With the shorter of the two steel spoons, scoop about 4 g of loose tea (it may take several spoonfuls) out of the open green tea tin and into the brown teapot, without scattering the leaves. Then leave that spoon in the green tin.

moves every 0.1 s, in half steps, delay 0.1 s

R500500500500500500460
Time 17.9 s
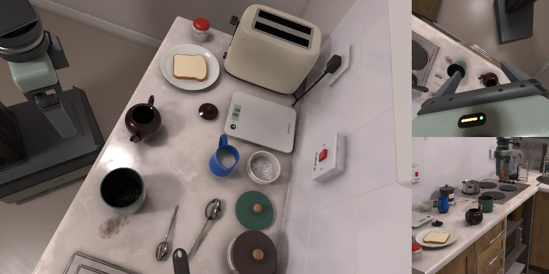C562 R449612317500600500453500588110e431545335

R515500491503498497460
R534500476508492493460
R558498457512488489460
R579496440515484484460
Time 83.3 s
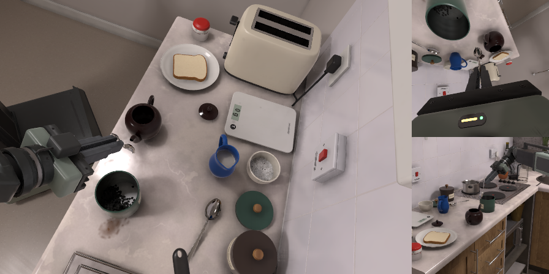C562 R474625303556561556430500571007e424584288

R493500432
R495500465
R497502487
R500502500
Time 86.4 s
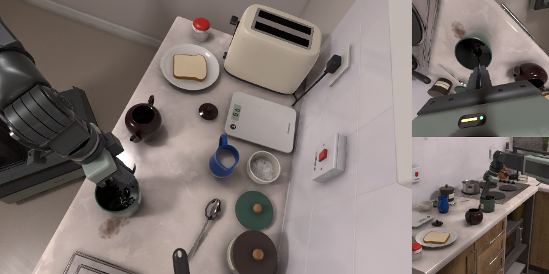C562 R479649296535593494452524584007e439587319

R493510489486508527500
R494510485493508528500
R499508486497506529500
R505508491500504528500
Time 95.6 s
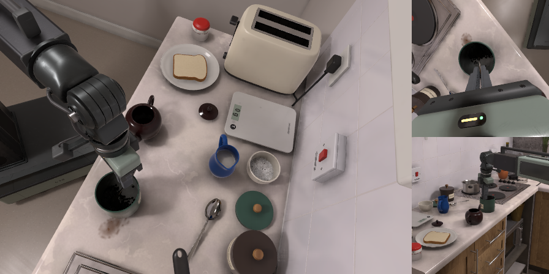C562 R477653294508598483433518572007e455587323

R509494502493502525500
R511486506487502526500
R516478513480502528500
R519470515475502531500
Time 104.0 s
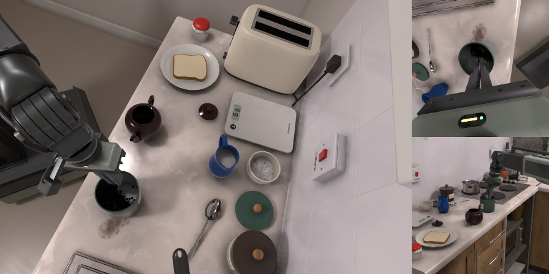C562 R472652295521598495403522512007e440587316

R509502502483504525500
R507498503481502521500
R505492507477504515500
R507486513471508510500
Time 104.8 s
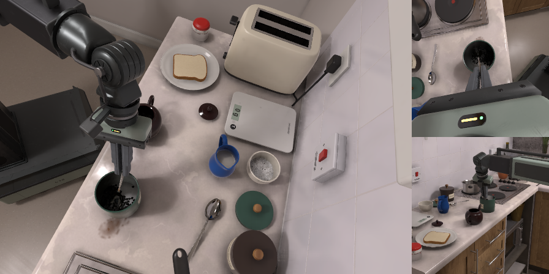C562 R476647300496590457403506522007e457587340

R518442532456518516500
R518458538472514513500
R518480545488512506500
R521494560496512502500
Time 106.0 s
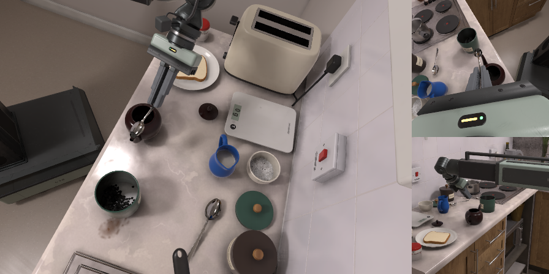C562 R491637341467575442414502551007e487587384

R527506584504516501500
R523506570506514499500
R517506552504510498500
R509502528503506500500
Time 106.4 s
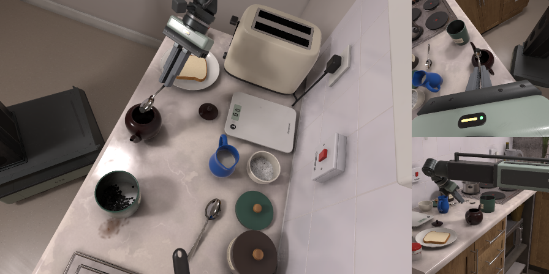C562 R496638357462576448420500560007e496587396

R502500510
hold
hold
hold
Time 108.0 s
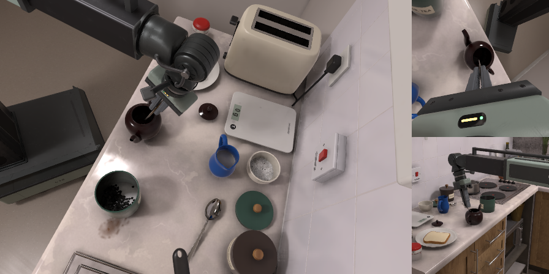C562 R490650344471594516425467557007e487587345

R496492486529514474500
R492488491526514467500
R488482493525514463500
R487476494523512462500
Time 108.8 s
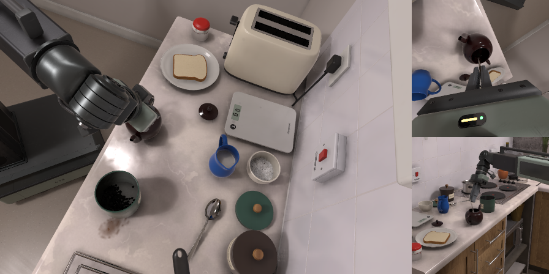C562 R486642340522583552422484560007e455587323

R484466495510504472500
R482464493510502475500
R481462492512502476500
R479454488516500474500
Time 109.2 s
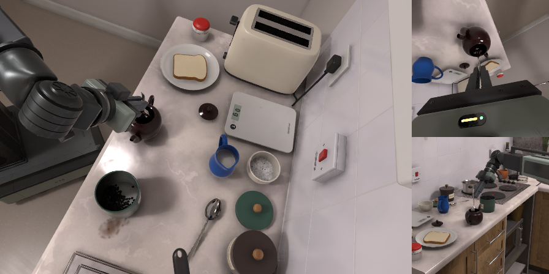C562 R482635338539572557421495561007e440587319

R477448481519502474500
R481460464512506482500
R484478446508512491500
R483486422504520495500
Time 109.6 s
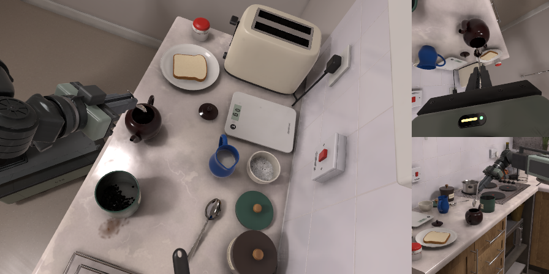C562 R478626333551559562422501563007e429587312

R480490401504526495500
R477492391501530496500
R480498388498532499500
R482506388496534502500
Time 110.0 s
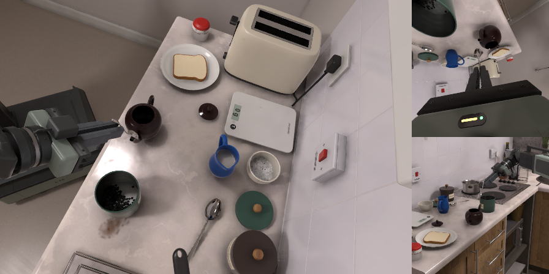C562 R473624312564556552436501577007e419587300

R484510389495534503500
R487512405495528503500
R491512431496520505500
R496508463497512503500
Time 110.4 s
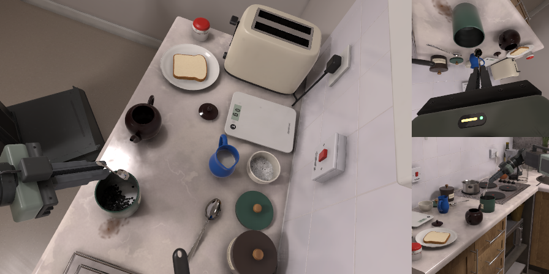C562 R470626290572559536453503588007e412587289

R499504489499506502500
hold
R502500501
hold
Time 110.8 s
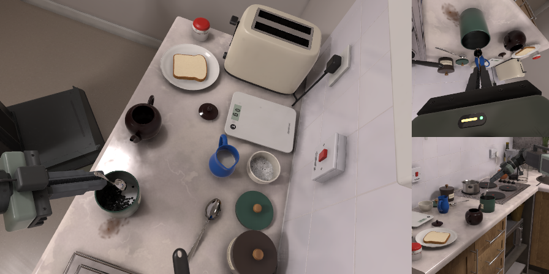C562 R470627287573560533457503590007e410587288

hold
R511530509491506514500
R521558515482514529500
R531570520474520535500
R532566518473522537500
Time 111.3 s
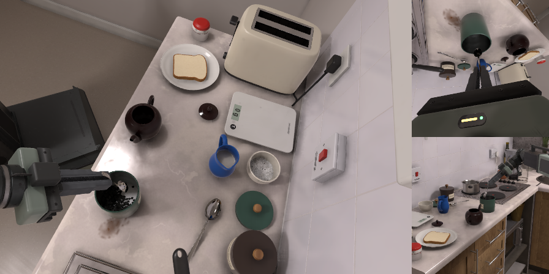C562 R472633289568568526461504592007e415587294

R529556515474520535500
R523544513476520532500
R517536511478522531500
R515530510476522532500
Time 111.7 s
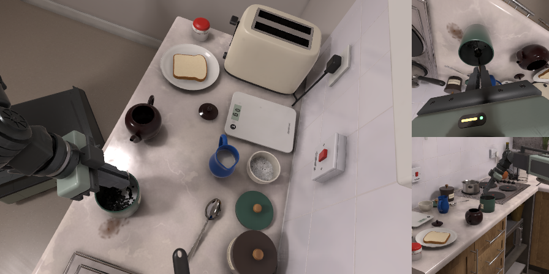C562 R478643292553585505471512595007e429587311

R512522507476524532500
R508516506479524529500
R499510504483518527500
R493510499489512530500
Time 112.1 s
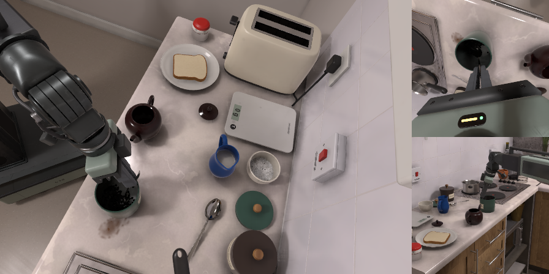C562 R481649294529594481485525596007e444587324

R492508494497508529500
R493508487503506528500
R496508486509506528500
R499508489514506527500
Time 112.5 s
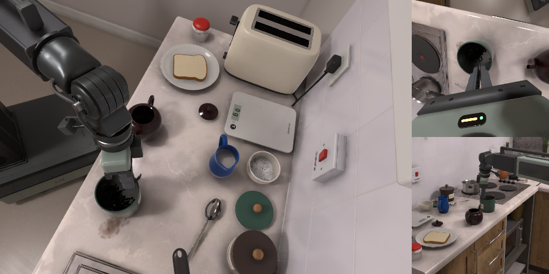C562 R480651293511596475487526596007e455587326

R502506491518504525500
R503502493518504522500
R505498494512502523500
R508492496508500525500
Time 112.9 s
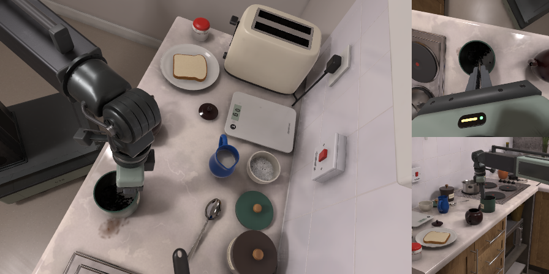C562 R480653291490599487486512598007e468587316

R514486501502492530500
R518478507496482533500
R523470513493476538500
R524460514492476542500
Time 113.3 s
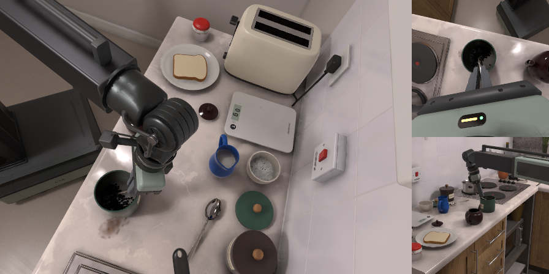C562 R482650291470594487479506598007e483587315

R526448519489476545500
R527442524489476545500
R521458535492482529500
R512480543497486513500
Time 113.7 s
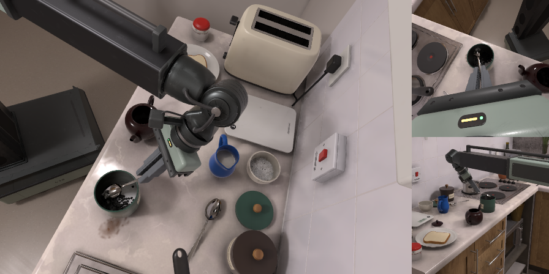C562 R487642294449582475462504593007e503587326

R508494560499486504500
R511496576500484503500
R513496585500482503500
R512496587500482503500
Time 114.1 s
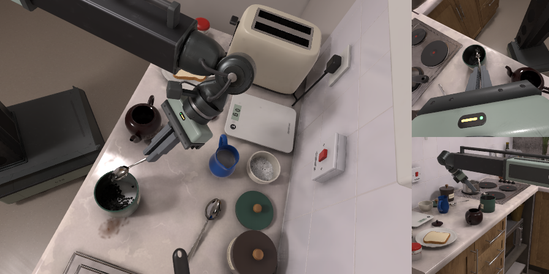C562 R490637307444576466450503587007e505587341

R510498586500482503500
R512500584502484501500
R512500584502482501500
R510502583502482501500
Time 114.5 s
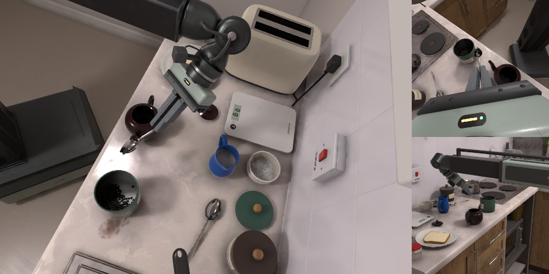C562 R493637325448575458439502579007e504587362

R509502584503482500500
R509504584503482500500
R509504587503482500500
R509504584503482500500
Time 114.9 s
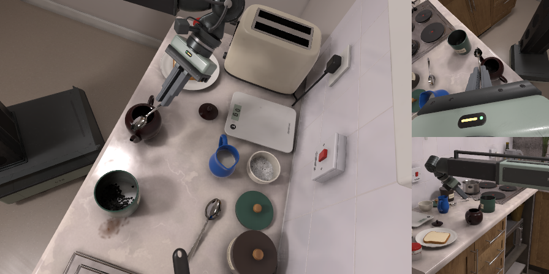C562 R494637341454575453430501571007e501587381

R507504570503484500500
R504504552503488500500
R501504527
R501502508
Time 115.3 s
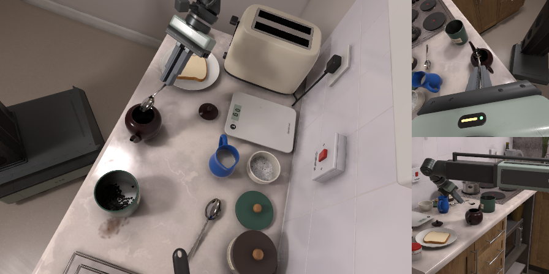C562 R496638358461576449421500561007e498587397

hold
R500500500
hold
R498504499503500500500
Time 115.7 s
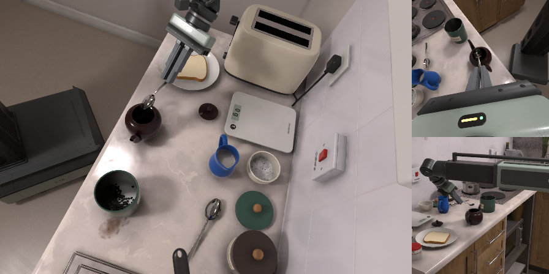C562 R496638359461577449420500561007e498587397

R491526485523500498500
R484548472542502496500
R480550461552504493500
R483540461550506492500
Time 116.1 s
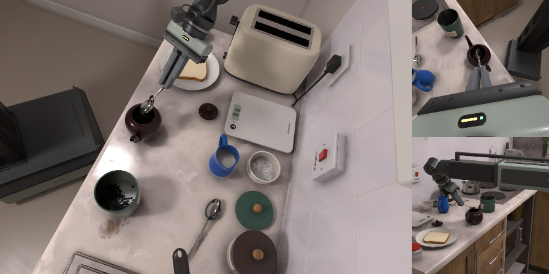C562 R494643357462584461421491560007e496587388

R486526463546508494500
R488516464543508494500
R489510466542510493500
R491504470539512490500
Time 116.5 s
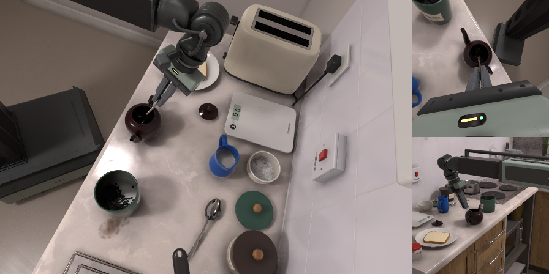C562 R492649349464593491423476559007e492587362

R493502477534512486500
R495498481531512481500
R494496485529512477500
R493492487530514473500
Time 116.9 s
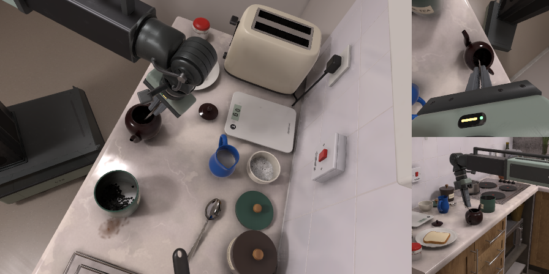C562 R490650343475594522425467557007e485587341

R493490489528514469500
R491484492525512466500
R487478494522512464500
R484472495520510462500
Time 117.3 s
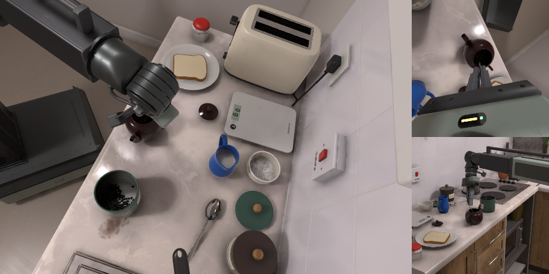C562 R488647341498591542423472558007e470587328

R484468495517508463500
R485468496515506466500
R485468496512504469500
R483468496511504473500
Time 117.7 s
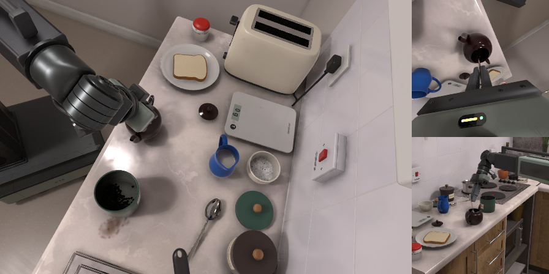C562 R485641340524581553421485560007e451587322

R482466493510502475500
R480462489512502476500
R480454486516502474500
R477448481519500474500
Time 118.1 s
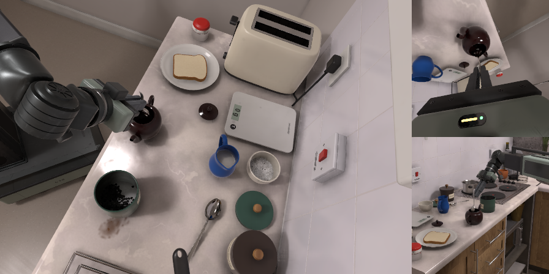C562 R481634338540571558420496560007e438587318

R481460469512500482500
R488480454508500491500
R489488434505500497500
R487490417503500497500
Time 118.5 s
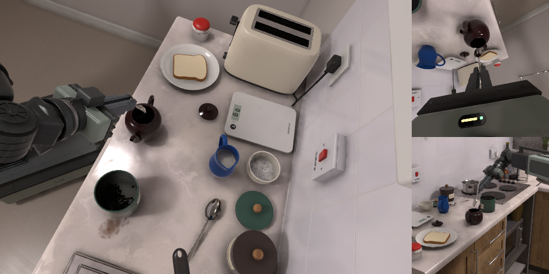C562 R478627333549560563421501561007e430587309

R485492408503500497500
R486494406
R486498406498500499500
R487504407
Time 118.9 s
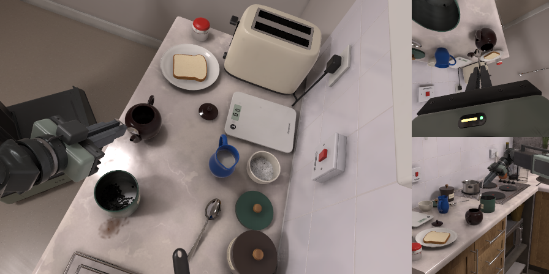C562 R475625316550557565421501561007e428587291

R489508409496500502500
R488510410496500502500
R491510426494500501500
R492508442494502501500
